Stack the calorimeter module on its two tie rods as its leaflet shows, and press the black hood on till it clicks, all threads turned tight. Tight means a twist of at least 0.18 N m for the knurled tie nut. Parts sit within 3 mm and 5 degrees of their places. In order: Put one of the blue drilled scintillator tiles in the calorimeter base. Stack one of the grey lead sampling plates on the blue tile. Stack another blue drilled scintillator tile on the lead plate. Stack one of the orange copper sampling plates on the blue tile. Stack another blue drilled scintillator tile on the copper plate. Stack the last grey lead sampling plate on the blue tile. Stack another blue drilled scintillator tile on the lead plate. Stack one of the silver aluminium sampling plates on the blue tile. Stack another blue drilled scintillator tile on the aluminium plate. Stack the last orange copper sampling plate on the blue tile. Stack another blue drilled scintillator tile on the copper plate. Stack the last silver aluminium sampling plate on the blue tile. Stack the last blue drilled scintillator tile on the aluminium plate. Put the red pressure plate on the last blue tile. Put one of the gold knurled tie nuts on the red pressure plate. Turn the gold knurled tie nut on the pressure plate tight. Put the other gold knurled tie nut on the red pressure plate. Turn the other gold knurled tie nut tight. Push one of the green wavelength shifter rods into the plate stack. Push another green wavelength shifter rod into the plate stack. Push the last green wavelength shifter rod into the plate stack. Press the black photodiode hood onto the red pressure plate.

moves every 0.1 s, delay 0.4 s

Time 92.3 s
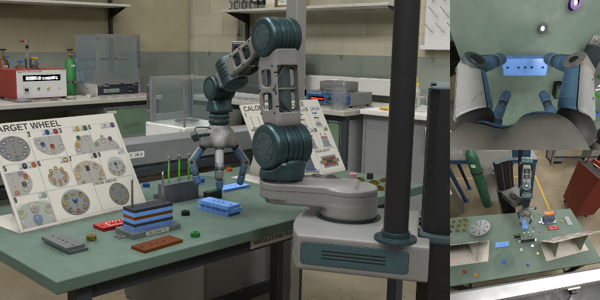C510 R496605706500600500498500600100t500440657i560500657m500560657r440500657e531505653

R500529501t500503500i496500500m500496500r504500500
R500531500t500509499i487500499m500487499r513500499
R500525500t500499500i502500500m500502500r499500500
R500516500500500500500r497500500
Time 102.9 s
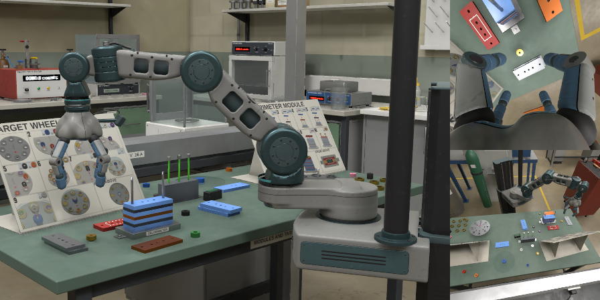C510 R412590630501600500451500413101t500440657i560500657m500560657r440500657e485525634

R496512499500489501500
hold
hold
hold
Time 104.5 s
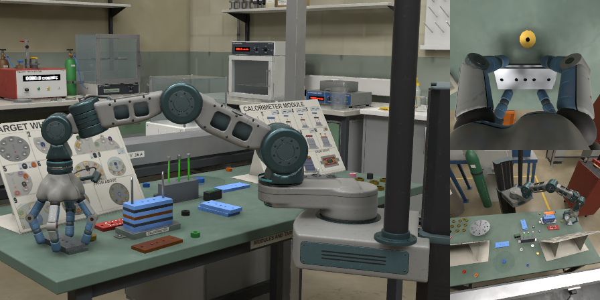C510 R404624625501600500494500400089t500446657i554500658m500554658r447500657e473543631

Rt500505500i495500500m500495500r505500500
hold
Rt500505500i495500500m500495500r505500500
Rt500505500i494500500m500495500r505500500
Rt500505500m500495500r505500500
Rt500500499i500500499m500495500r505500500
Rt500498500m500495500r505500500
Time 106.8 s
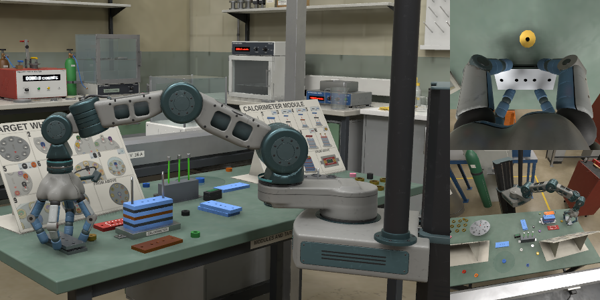C510 R403623625500600500494500400070t500455657i545500657m500544657r456500657e474543631

R511464514500525500500t500515496i475499492r524499492
R515456520500529500500i475499492r524499492
R517451525500530500500i475499492r524499492
R519450527500530499500i475499492r523499492
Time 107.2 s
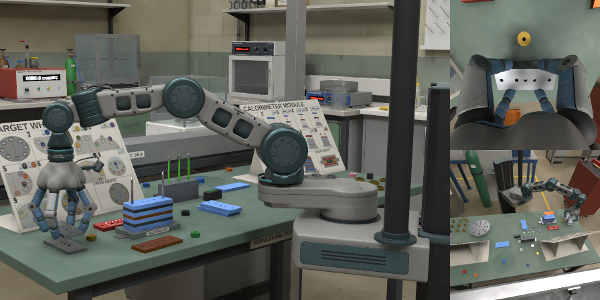C510 R404615626500600500482500402070t500455657i545500657m500544657r456500657e475540632

R523451529500529499500i475499492r523499492
R529454530500529499500i475499492r523499492
R535458531500529499500i475499492r523499492
R539466532500528499500i475498492r523498492
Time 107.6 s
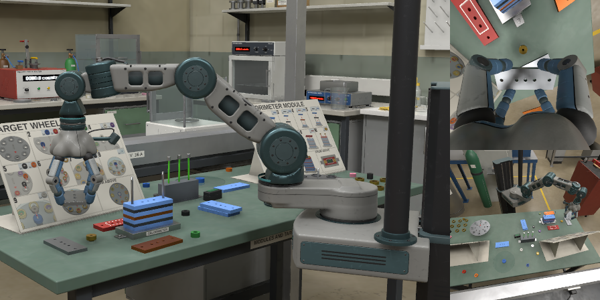C510 R410596634499600500443499418070t500455657i545500657m500544657r456500657e482529635

R543474535500528499500i475498492r523498492
R544484535500529499500i475498492r523498492
R542495534500529499500i475498492r523498492
R533503526500525499500i475498492m501477493r523498493e526490501
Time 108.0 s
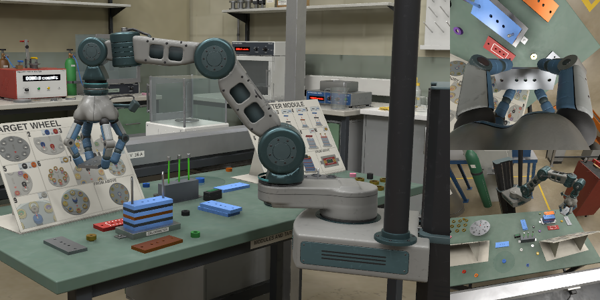C510 R423578647499600500414499449070t500455657i545500657m500544657r456500657e494518640

R520507517500518499500i475498492m501477493r523498493e514495498
R509507508500512499500i475498492r523498492
R503505504500508499500i475498492m501477492r523498492
R501503502500505500500i475498492m501477492r523498492
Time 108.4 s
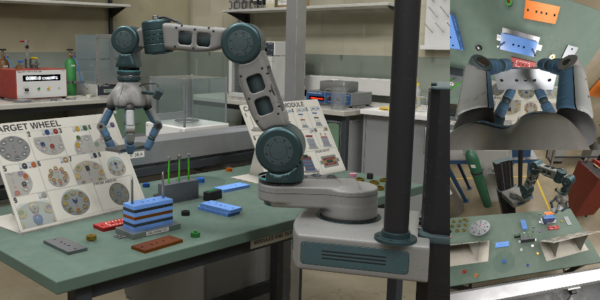C510 R441573661499600500401499488070t500455657i545500657m500544657r456500657e510509644

Ri475498492m501477492r523498492
Ri475498492m501477493r523498493
Ri475498492m501477493r523498493
Ri475498492m501477493r523498493
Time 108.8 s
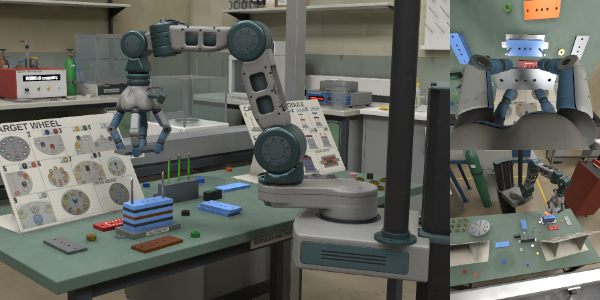C510 R445575664500600500400500505070t500455657i545500657m500544657r456500657e514507644

R501501499i475498492m501477493r523498493
R506507493i475498493m501477493r523498493
R512514488i475498492m501477492r523498492
R514520485i475497492m501477492r523497492
R513523486i475497492m501477493r523497493
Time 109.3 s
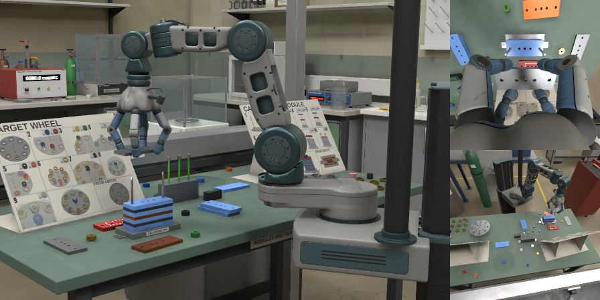C510 R445576664500600500400500506070t500455657i545500657m500544657r456500657e514507644

R508521492i475497492m501477493r523497493
R503517497i475497493m501477493r523497493
R500514500i475497492m501477492r523497492
R500512500i475497492m501477492r523497492
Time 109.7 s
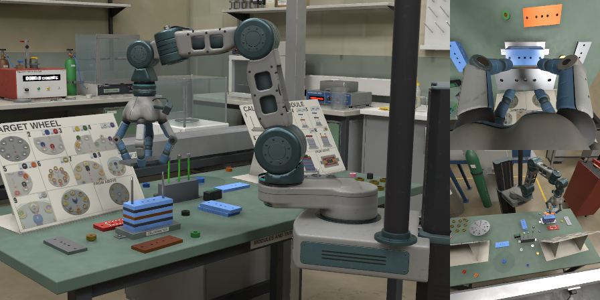C510 R449581660499600500400499506070t500455657i545500657m500544657r456500657e518506641

R501507500i475497492m501477492r523497492
Ri475497493m501477493r523497493
Ri475497492m501477493r523497493
Ri475497492m501477492r523497492
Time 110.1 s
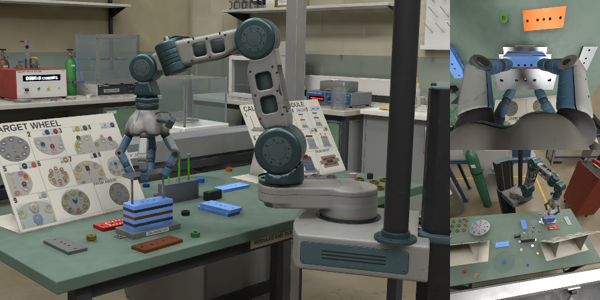C510 R451590658500600500400500506070t500455657i545500657m500544657r456500657e519506640

Ri475497492m501477492r523497492
R500505500i475497493m501477493r523497493
R500515500i475497493m501477493r523497493
R500524500i475497492m501477492r523497492
R500529500i475497492m501477493r523497493
R500526500i475497492m501477493r523497493
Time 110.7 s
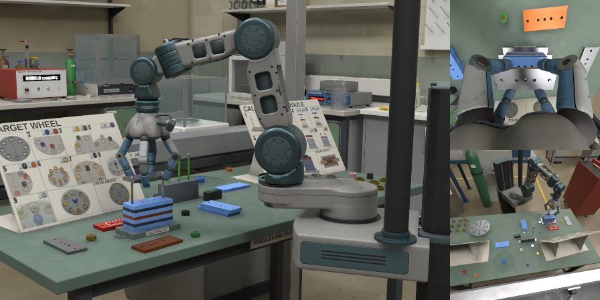C510 R451591658500600500400500506070t500455657i545500657m500544657r456500657e518506640

R500518500i475497492m501477493r523497493
R500510500i475496492m501477493r523496493
Ri475496492m501477493r523496493
Ri475496492m501477493r523496493
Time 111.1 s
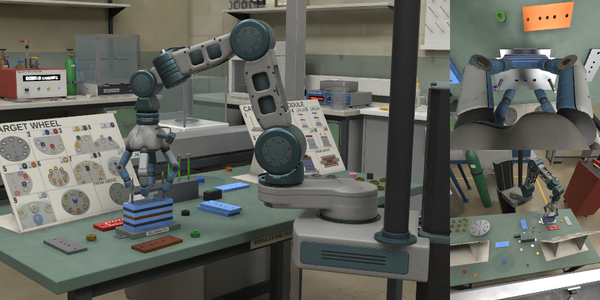C510 R451600658500600500400500506070t500455657i545500657m500544657r456500657e515507641

Ri475496492m501477493r523496493
Ri475496492m501477493r523496493
Rt500512497i481497495m501483495r518497495
Rt500504500i493499499m500494499r506499499
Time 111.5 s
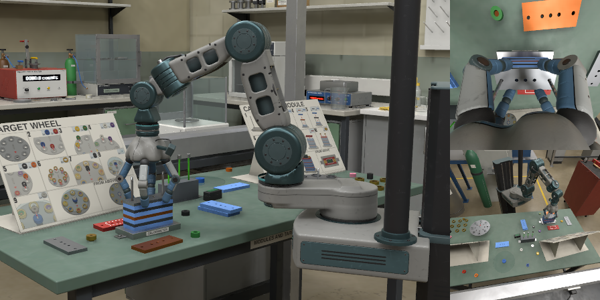C510 R451606658500600500400500506070t500455657i545500657m500544657r456500657e513508641

Rt500499500i501500500m500501500r499500500
Rt500497500i503500500m500503500r497500500
Rt500495500i505500500m500504500r495500500
Rt500486500i513500500m500515500r486500500
Rt500486500i514500500m500516500r485500500
Rt500493500i508500500m500510500r491500500
Rm500503500
Rm500499500
R500498500i499500500
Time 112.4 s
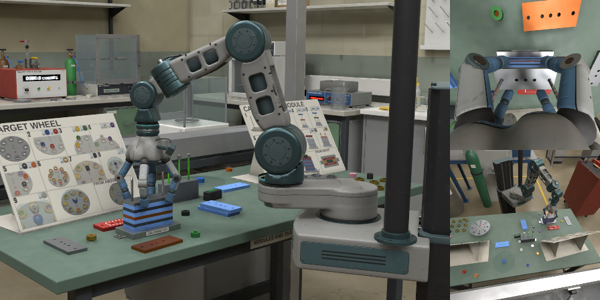C510 R451606658500600500400500506084t500447657i552500658m500550657r449500657e513508641

R500488500
R500475500
R500462500
R500456500
R501464501500503499500
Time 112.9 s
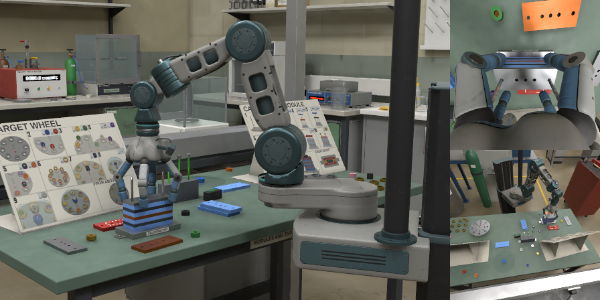C510 R451606658500600500400500506101t500440657i560500658m500560657r440500657e513508641

R503476503500506499500
R511482513500514499500
R523483524500523500500
R535486537500527500500
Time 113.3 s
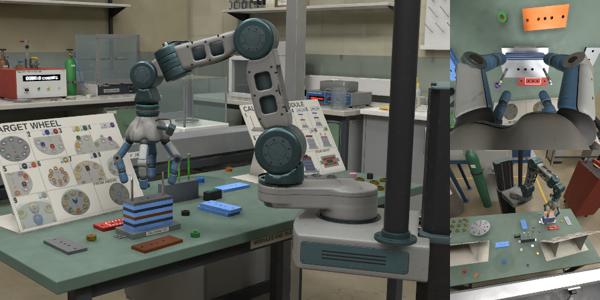C510 R451591658499600500400499506101t500440657i560500658m500560657r440500657e519506640

R542490546500528500500
R544498550500528499500
R544506550500528499500
R542518547500529499500
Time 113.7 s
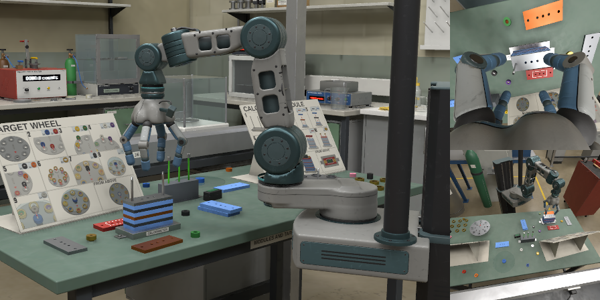C510 R456582663500600500404500526101t500440657i560500658m500560657r440500657e524505640

R540529543500531499500
R536537538500533500500
R532541532501533500500
R525540527501532499500
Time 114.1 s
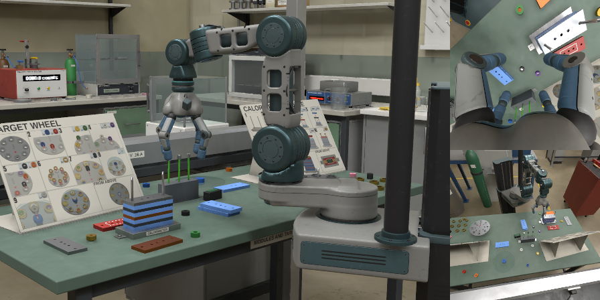C510 R474581683500600500423500563101t500440657i560500658m500560657r440500657e533504642

R519535523501530499500
R511525515501524500500
R506515507501516500500
R502507502500508500500
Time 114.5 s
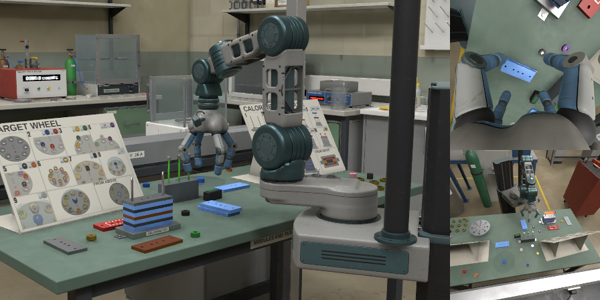C510 R490595699500600500460500592101t500440657i560500658m500560657r440500657e534504648

hold
hold
hold
hold
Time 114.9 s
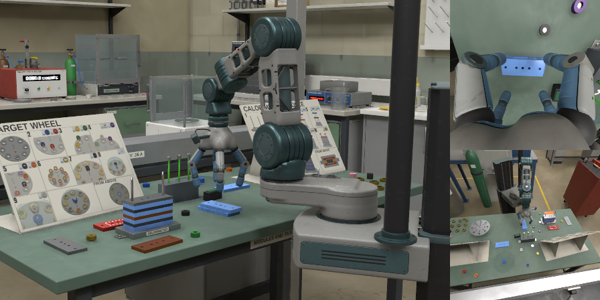C510 R496607706500600500495500600101t500440657i560500658m500560657r440500657e530505654

R502509499t500502500i497500500m500497500r503500500
R504520498t500508499i488500499m500488499r512500499
R504529499t500503500i496500500m500496500r504500500
R503531499t500510499i486500498m500486498r514500498
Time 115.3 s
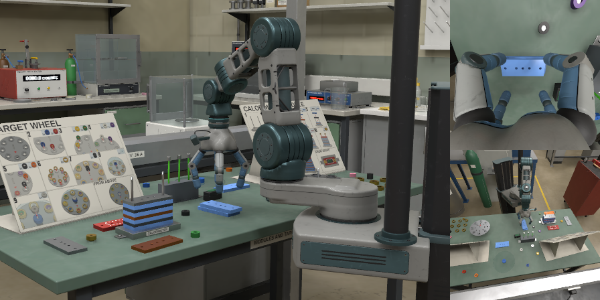C510 R496607706500600500497500600101t500440657i560500658m500560657r440500657e530505655

R502525499t500500501i503500501m500502501r498500501
R501516500
R500508500i506500501
Ri503500500m500503500
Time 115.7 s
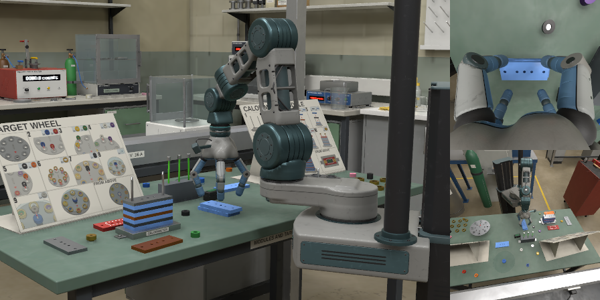C510 R497613706500600500497501600090t500445657i553500657m500554657r446500657e528506658

hold
hold
hold
Rt500505500i495500500m500495500r505500500
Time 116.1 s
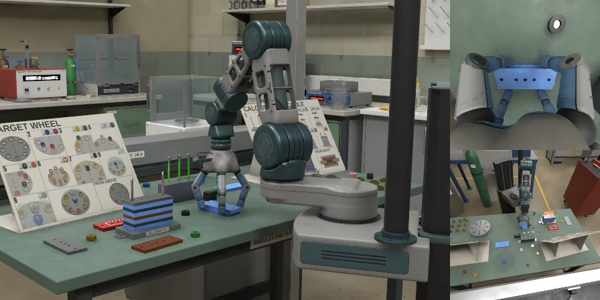C510 R498622706500600500497500600088t500446658i553500658m500553658r447500657e525507663

hold
Rt500505500i495500500m500495500r505500500
Rt500505500i495500500m500495500r505500500
Rt500505500i494500500m500495500r505500500
Rt500506500i494500500m500495500r506500500
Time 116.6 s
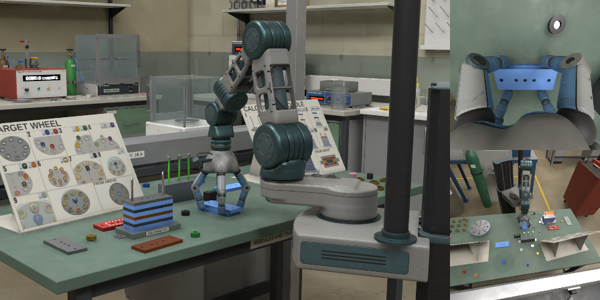C510 R498623705500600500497500600086t500448658i553500658m500553658r448500658e525507662

Rt500501500i494500500m500499500r501500500
Rt500504499i493500499m500493499r507500499
Rt500511497i484500496m500483496r517500496
Rt500517495i476500492m500474492r526500492
Rt500517495i474500491m500474491r527500491
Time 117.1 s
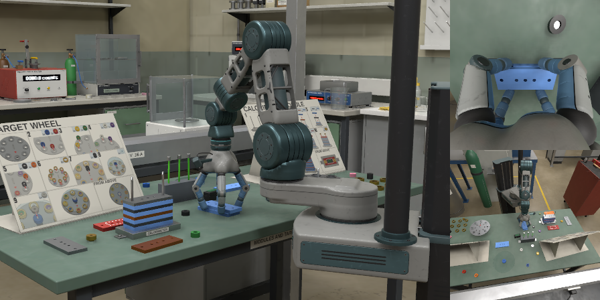C510 R498623705500600500497500600075t500453658i546500658m500547658r453500658e525507662

hold
Ri476500492m500475492
Rr525500492
hold
R500499500
R500498500
R500496500
R500493500
R500488500
R498482498501495500500
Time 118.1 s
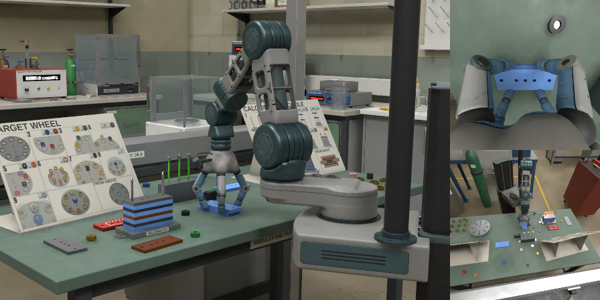C510 R498623705500600500497500600070t500456657i544500657m500545657r455500657e525507662

R495477495500488500500
R487470490500482500500
R478460485500478500500
R471453479500476500500
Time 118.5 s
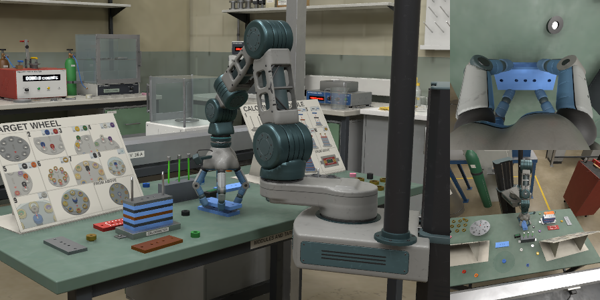C510 R498620705500600500497500600070t500456657i544500657m500545657r455500657e527506660

R467451477500476500500
R464453477499476499500
R462456475499475499500
R460460472499474500500
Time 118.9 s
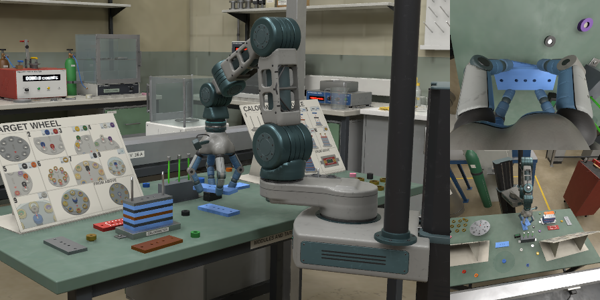C510 R492607702500600501473499596070t500456657i544500657m500545657r455500657e531505652

R458465468500473500500
R456471464500472500500
R455479460499471500500
R457488460499470500500
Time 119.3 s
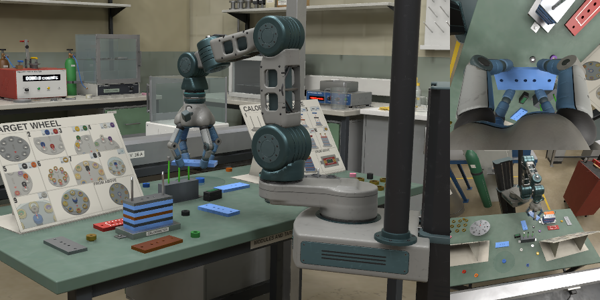C510 R478586692500600501441500581070t500456657i544500657m500545657r455500657e531504646

R460497463500470500500
R469503471500474501500
R481507482499480501500
R491507493499486501500
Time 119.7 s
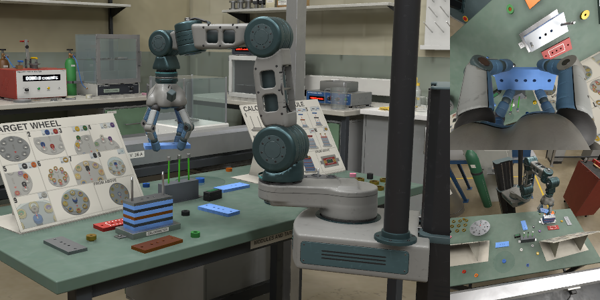C510 R459573677500600500414500550070t500456657i544500657m500545657r455500657e524505645

R496505498500491501500
R499503499500496500500
R500501500500499500500
hold
